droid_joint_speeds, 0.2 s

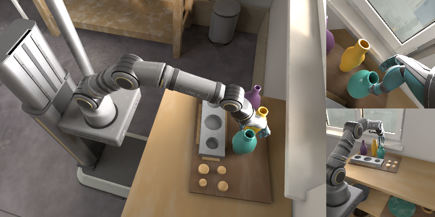R joints 1 39 2 62 -1 42 -1, 667 16 173, 0 0 -100, 100 3 0, 53, tips 13 6 105, 18 72 106, 3 72 105. Torso joints 466. Base. Camera 498 -413 925, -18 50 -85, 96 28 -4

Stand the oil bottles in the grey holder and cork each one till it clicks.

[0.00, 0.04, 0.00, 0.16, 0.00, -0.20, 0.00, 0.51, 0.002, 0.028, -0.003, 0.000, -0.022, -0.003, 0.000, -0.022, -0.002, 0.000, 0.000, 0.000, 0.00]
